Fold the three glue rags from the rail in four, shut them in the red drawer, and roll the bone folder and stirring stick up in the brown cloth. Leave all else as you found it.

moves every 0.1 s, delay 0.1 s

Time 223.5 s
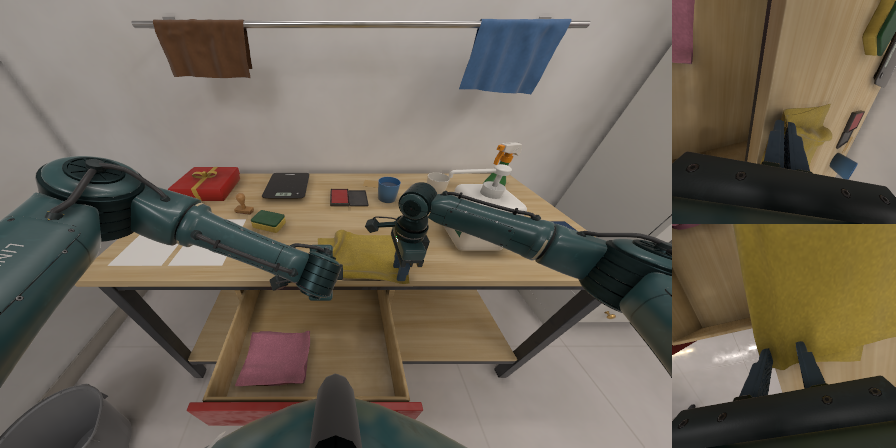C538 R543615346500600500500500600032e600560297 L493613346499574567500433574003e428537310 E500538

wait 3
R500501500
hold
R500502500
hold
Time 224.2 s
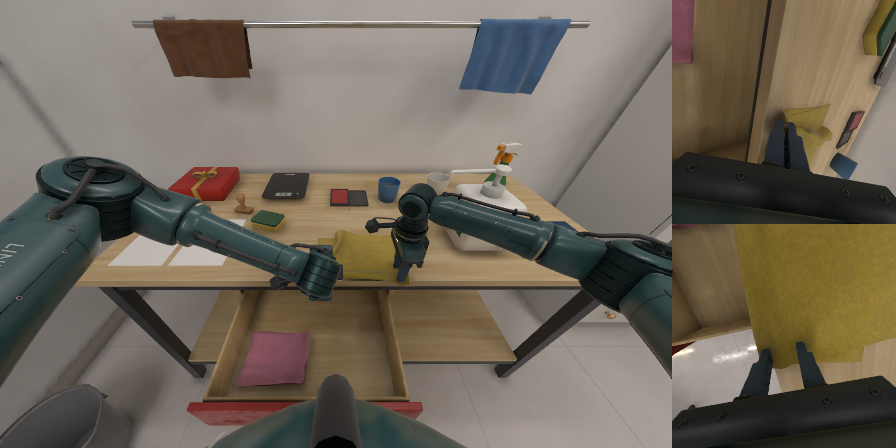C538 R543616346500600500500500600032e600560297 L493613346499574567500433574003e428537310 E500538

R500502500
hold
hold
R500501500500500500495
hold
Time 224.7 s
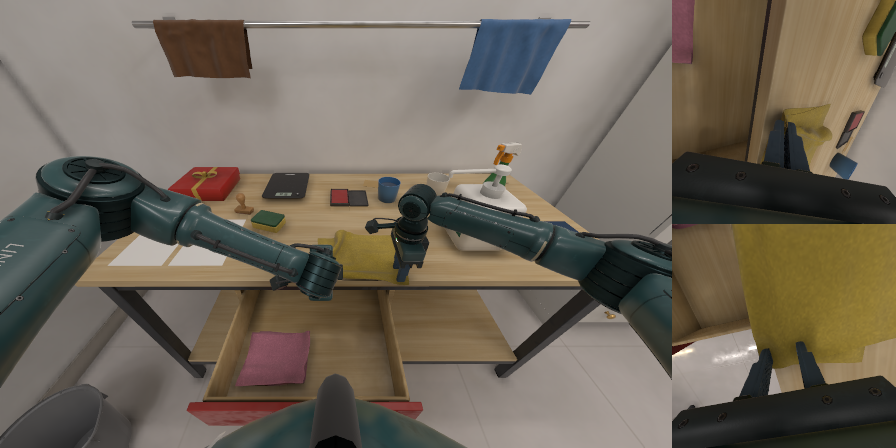C538 R543616346500600500500500600030e600560297 L493613346499574567500433574003e428537310 E500538

R500501500500500500495
R500501500500500500495
R500502500500500500495
R500501500500500500495
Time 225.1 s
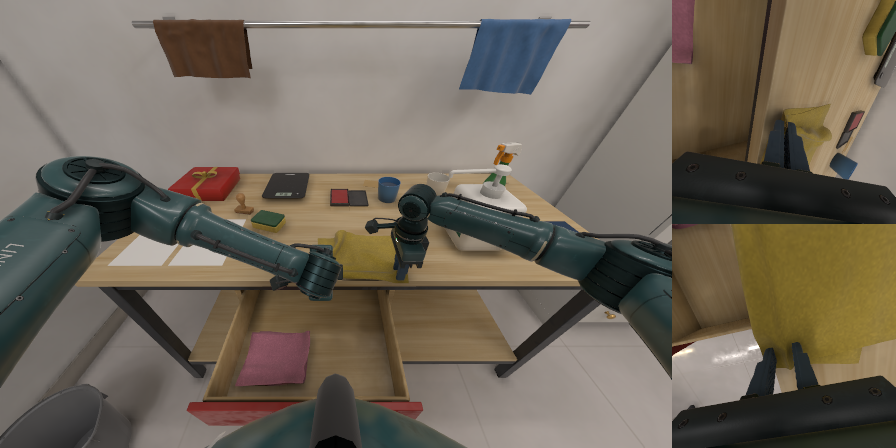C538 R543616346500600500500500600020e600560297 L493613346499574567500433574003e428537310 E500538

R500501500500500500495
R500501500500500500495
R500502500500500500495
R500501500500500500496
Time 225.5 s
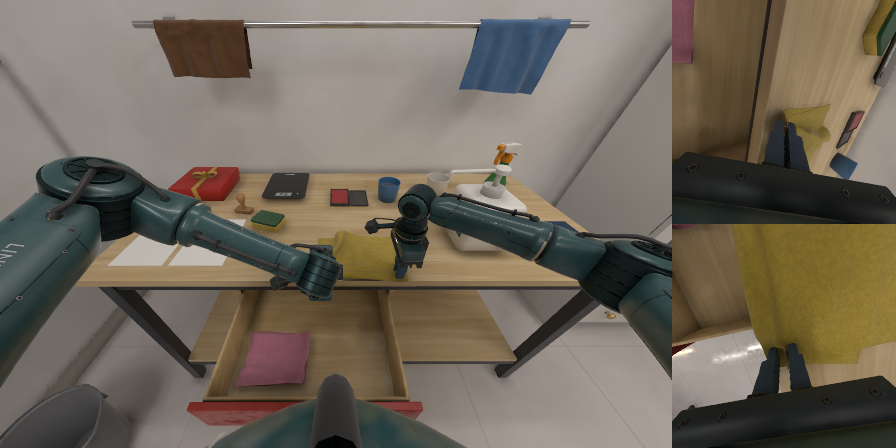C538 R543616346500600500500500600011e600560297 L493613346499574567500433574003e428537310 E500538

R500501500499500500497
R500501500499500500497
R501501500500500500500
R501502500500500500497
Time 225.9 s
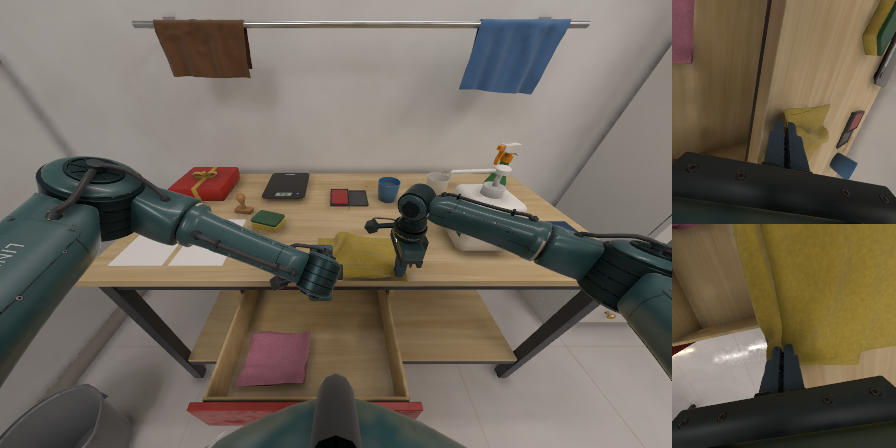C538 R543616346500600500500500600003e600560297 L494613346499574567500433574003e428537310 E500538

hold
R500501500
R500501500500500500504
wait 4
R501502500
hold
hold
R500501500
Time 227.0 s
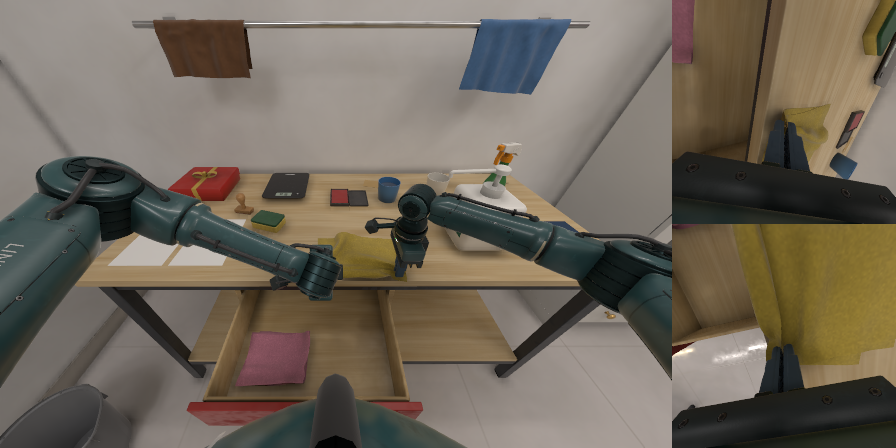C538 R543616346500600500500500600003e600560297 L493613346499574567500433574003e428537310 E500538

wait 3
R501496501502500500500 L500497501
R501491502504500500500 L500493502499500500500e498492499
R501484503506501500500 L500488503e499488499
R501479504507501500500 L500484504498501500500
R501477505508500500500 L500482505498501499500
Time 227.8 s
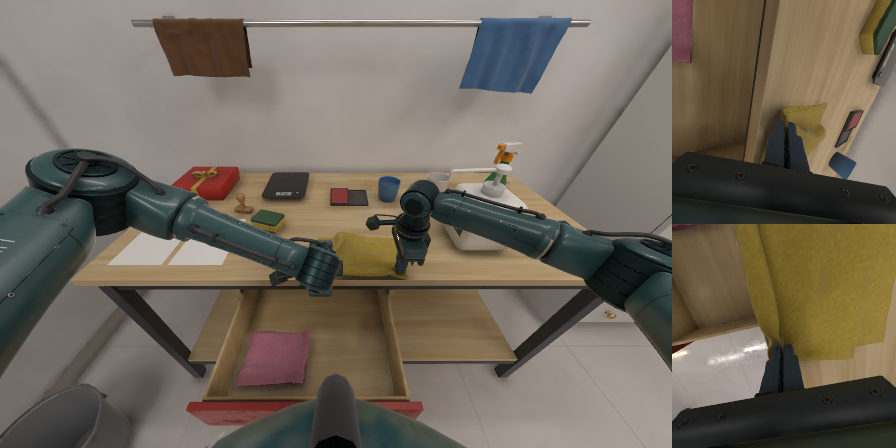C538 R543611347500600506501494600002e602558296 L494609347499575566500434575003e427533309 E500538

R501478506509500500500 L500483505498500499500
R501478506508500500500 L500482506
R502478506508500500500 L500481507499500500500
R502479508507500500500 L500480508
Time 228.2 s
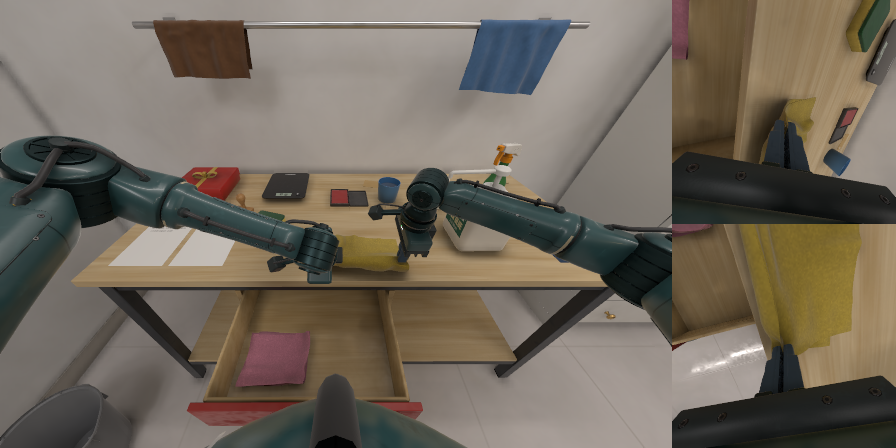C538 R544602349500598518501482598002e604555295 L494602349500577564500436577003e425529308 E500538

R501479509507500500500 L499480509499500500500
R501480510507500499500 L499480510
R502479510507500499500 L500480511499500500500
R502480511507500500500 L500479511e501488497
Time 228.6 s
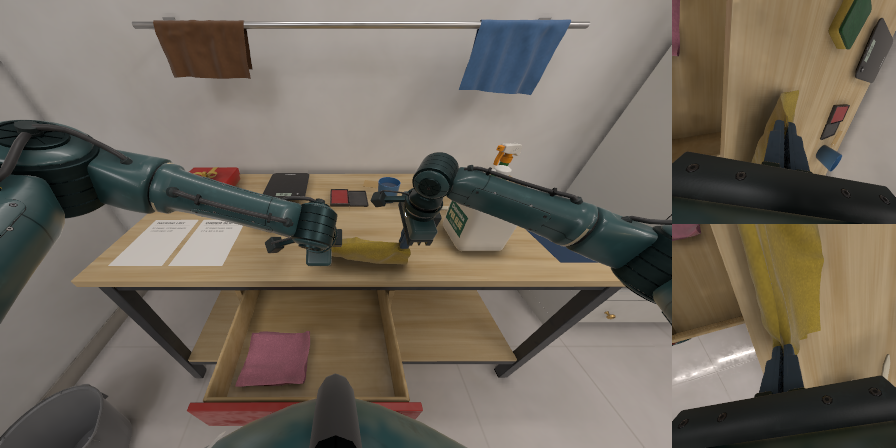C538 R544593353500596528500472596002e605551295 L494594353501577563500437577003e424525307 E500538

R502480512507500500500 L499479512e502488497
R501481513507500500500 L499480513499500501500e501489497
R501481514507500500500 L499481514
R502482514507501500500 L500482514499499500500
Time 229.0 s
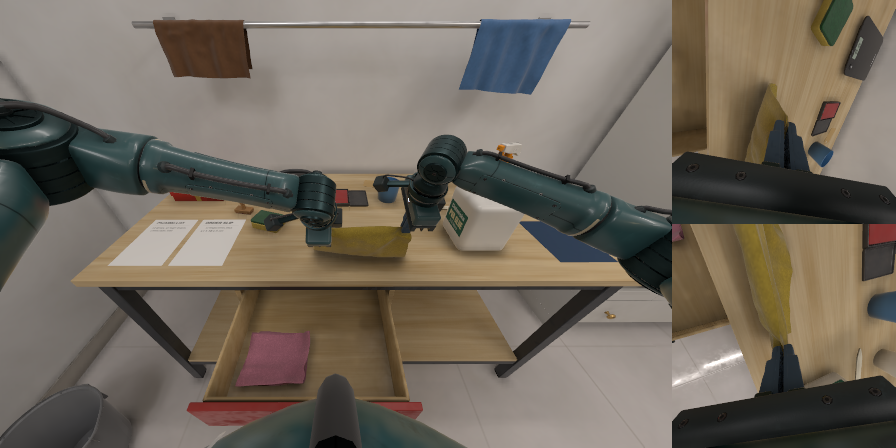C538 R545585358500593537500463593002e605548296 L494585358500578562501438578003e424520306 E500538

R502483514507501500500 L500482513
R502484514507500500500 L499484514
R502485515507500499500 L499485515
R502485516507500499500 L499485516
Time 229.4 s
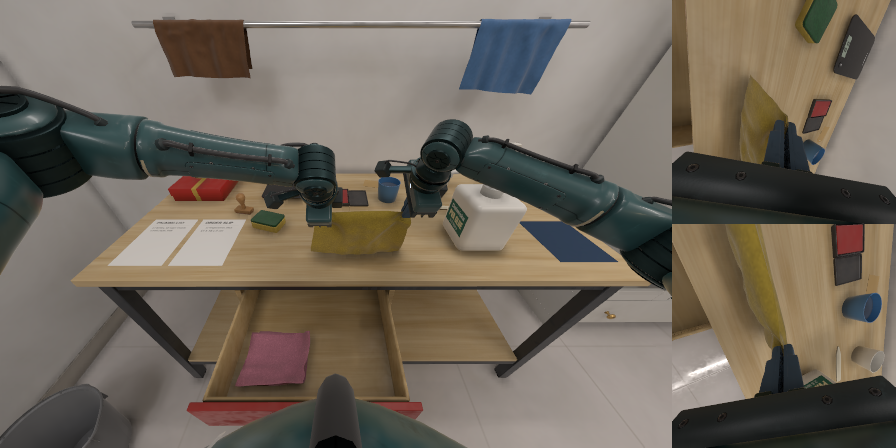C538 R545578364500589546501454589002e604546296 L494578364501579562500438579003e425519306 E500538

R501486517506500500500 L499486517
R502487518506500500500e499493501 L499487518501500501500
R502487519506501500500 L499487519
R502488520506501499500 L498488520
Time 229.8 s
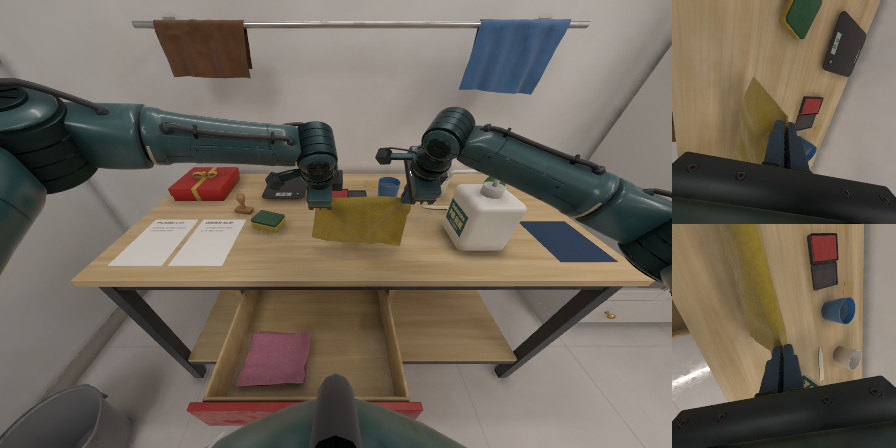C538 R546572371500584554500446584002e603544297 L494572371501578562501438578003e427518306 E500538

R502489521506500499500 L498489521501499500500
R502490521507500500500 L499490521502499500500
R503489521507501500500 L499490521
R503492518505501500500 L498492518501500501500
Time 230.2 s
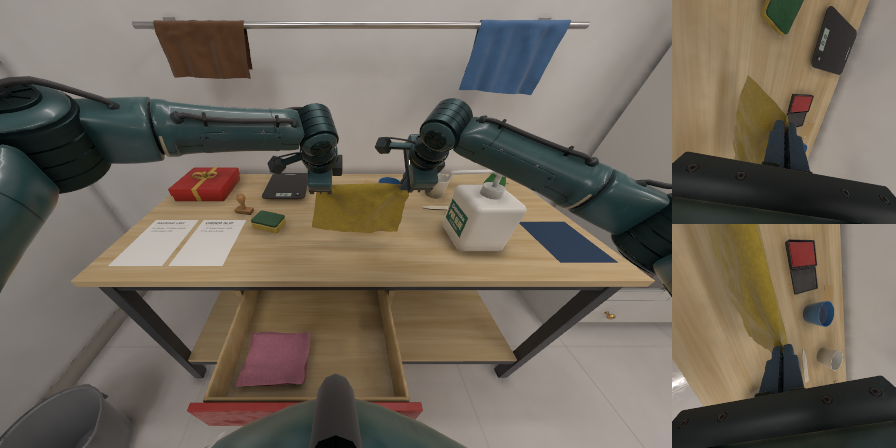C538 R546568379500579561500439579002e601543299 L494567379501577563500437577003e430518307 E500538

R502494514503500499500 L498495514501500501500
R501498508502500499500
L498500503
R502501500
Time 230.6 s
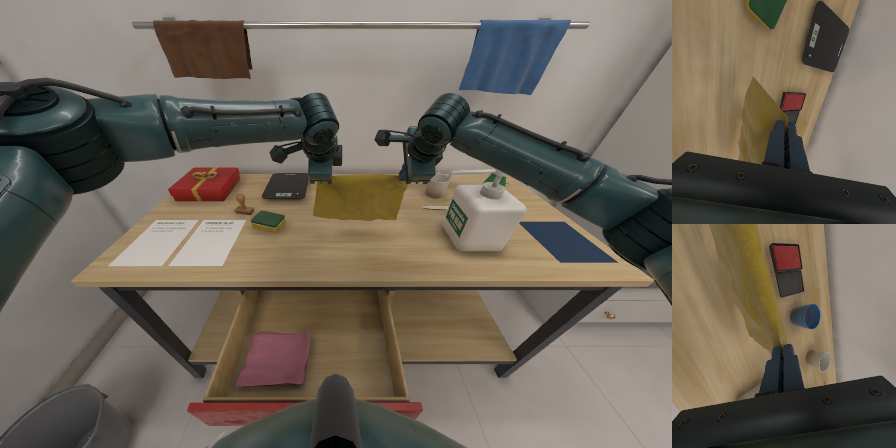C538 R546565384500577564500436577002e599543300 L494565384501577564501436577003e431519307 E500538

hold
hold
hold
hold
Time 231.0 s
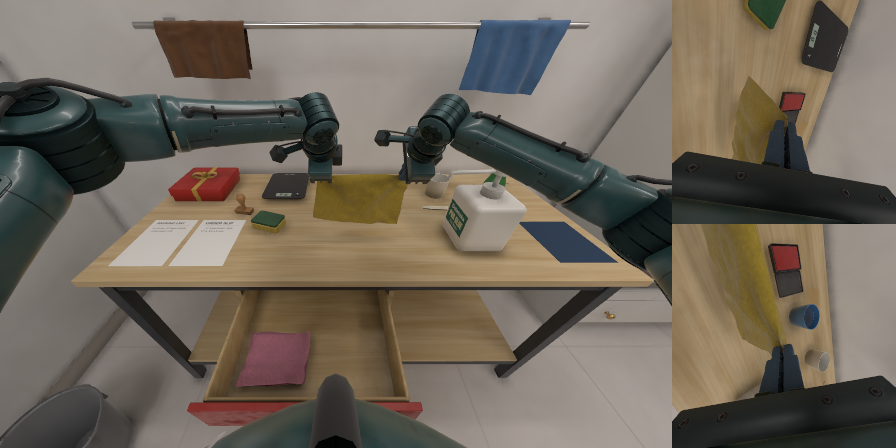C538 R546565384500576564500436576002e599543300 L494565384501577564501436577003e431519307 E500538

hold
hold
hold
hold
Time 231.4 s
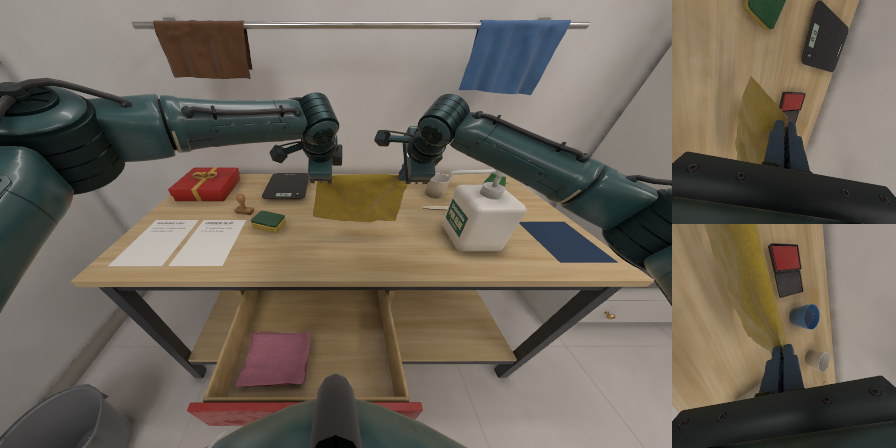C538 R546565384500576564500436576002e599543300 L494565384501577564501436577003e431519307 E500538

R502504502500501500500 L499505504e504500500
R502509505501501500500 L499510509501499501500
R502514506 L500515512502499501500
R501517505502500500500 L501518513502499501500
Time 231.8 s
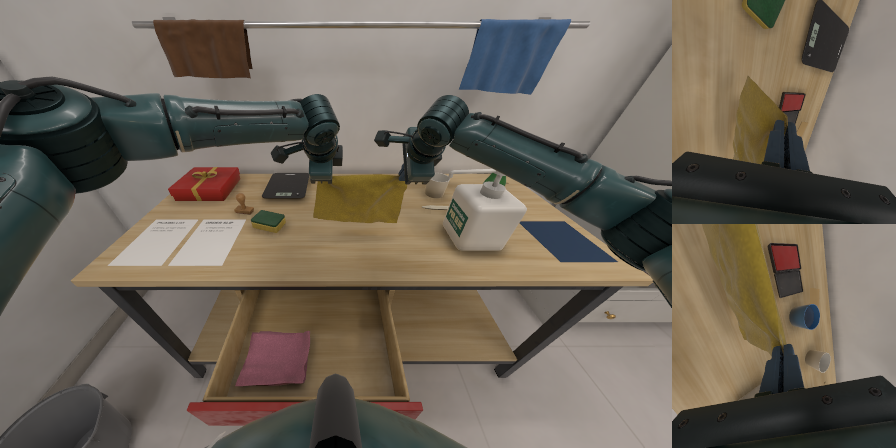C538 R546567385500576565501435576002e599544300 L494567386501576565501435576003e433520308 E500538

R501519503502500500500 L500520509502499500500
R502519500 L500520503502499500500
R501518497501501500500 L499518498
R501518494 L499517495
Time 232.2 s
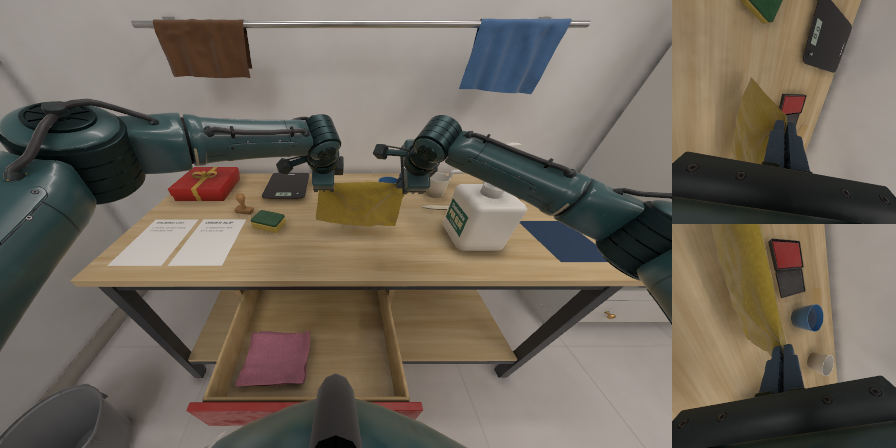C538 R546574386500575567501433575002e600548299 L495574389500574567500433574003e434524309 E500538

R500517492 L499517492
R501515490 L499516491
R501513488e507502495 L499514489e497500500
R501512487 L499512487
